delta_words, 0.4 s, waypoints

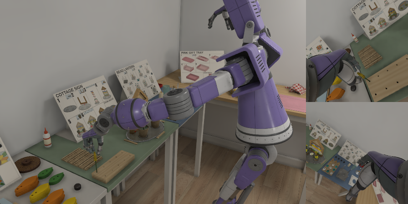R 401 211 1675, 0 100 0, -86 0 52, 96, tips 15 -12 123, 21 106 124, 4 106 125, -13 107 122. L -255 658 1007, 0 100 0, 85 0 -52, 23, tips 15 -28 124, 24 -66 125, 6 -66 125, -10 -40 66. Base. Camera 799, 0 39 92, 100 0 0

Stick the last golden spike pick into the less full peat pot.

R right 0 L left 1 down 28 away 1 tipnear 1 open 1t500500500i499500500m500500500r500500500
